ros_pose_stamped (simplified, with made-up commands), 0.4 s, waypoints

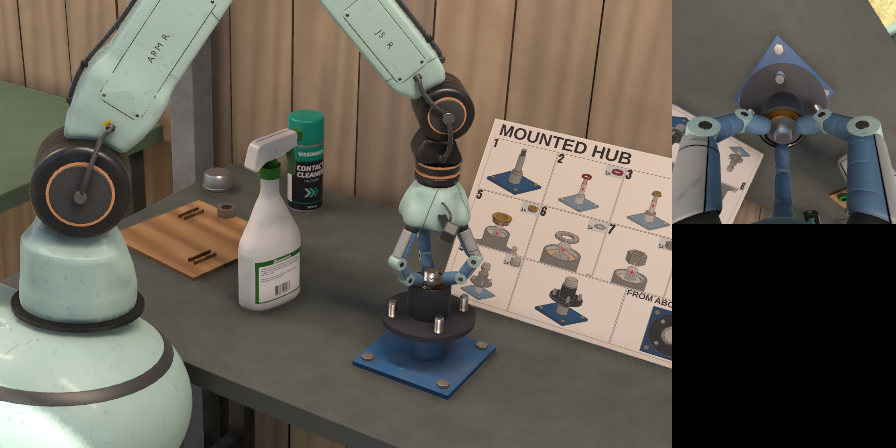R 293 -324 127, -1 0 -100, -18 98 0, 31, tips 0 -24 132, 20 11 132, -21 10 133. Base. Camera -923 -937 856, 76 48 -43, 54 -84 2
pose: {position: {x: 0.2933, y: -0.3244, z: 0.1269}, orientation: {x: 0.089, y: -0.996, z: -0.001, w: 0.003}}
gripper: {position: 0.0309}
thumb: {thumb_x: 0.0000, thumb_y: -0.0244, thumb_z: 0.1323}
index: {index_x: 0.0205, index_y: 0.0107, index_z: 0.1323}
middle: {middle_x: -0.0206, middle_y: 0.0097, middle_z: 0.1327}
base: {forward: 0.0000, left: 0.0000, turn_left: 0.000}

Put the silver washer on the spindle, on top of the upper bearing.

pose: {position: {x: 0.2939, y: -0.3241, z: 0.1226}, orientation: {x: 0.089, y: -0.996, z: 0.000, w: 0.002}}
gripper: {position: 0.0163}
thumb: {thumb_x: 0.0000, thumb_y: -0.0220, thumb_z: 0.1313}
index: {index_x: 0.0175, index_y: 0.0067, index_z: 0.1303}
middle: {middle_x: -0.0166, middle_y: 0.0097, middle_z: 0.1306}
base: {forward: 0.0000, left: 0.0001, turn_left: 0.000}
